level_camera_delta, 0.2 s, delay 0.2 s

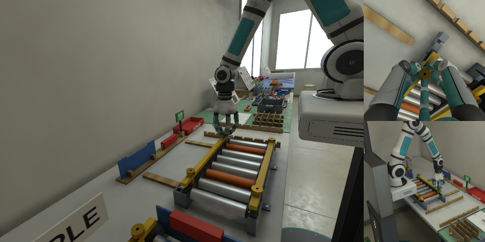R 172 315 761, -1 100 0, 63 0 -77, 24, tips 0 -18 148, 20 -7 147, 13 17 147, -12 17 148, -19 -6 148. Base. Camera 421, -2 31 95, 100 8 0

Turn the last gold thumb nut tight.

R501500500500596500482t500513492i482507489m488485489r512484488l518505489 B500500500
